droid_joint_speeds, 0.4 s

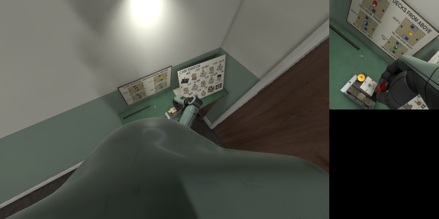R joints 41 6 95 32 -82 -59, 510 -221 124, 1 0 -100, 95 33 1, 17, tips 20 39 148, 31 76 150, 8 73 150, -13 52 68. Torso joints 805. Camera 91 -13 965, 44 -10 -89, -22 -98 0

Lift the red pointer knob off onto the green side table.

[0.28, 0.30, -0.74, 0.11, 0.18, -0.53, 0.99, 0.000, 0.000, 0.000, 0.000, 0.000, 0.000, 0.000, 0.000, 0.000, 0.000, 0.000, 0.000, 0.000]
